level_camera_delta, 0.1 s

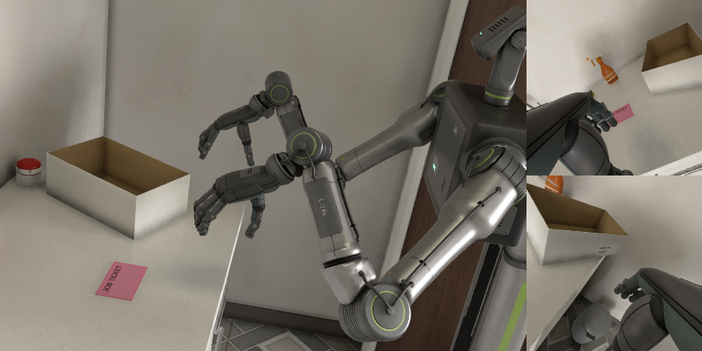R -5 692 1631, 0 100 0, -100 0 9, 114, tips 18 -13 147, 25 124 148, 5 125 149, -15 125 145, -33 123 122. L 15 634 1136, -10 99 4, 100 10 3, 76, tips 18 -9 148, 25 -102 150, 5 -102 149, -15 -104 145, -33 -110 128. Camera 783, 6 41 91, 99 -14 0

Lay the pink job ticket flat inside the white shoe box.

R500500500500500500500 L471504498503491507481t500489500i500510500m500510500r500511500l500508501
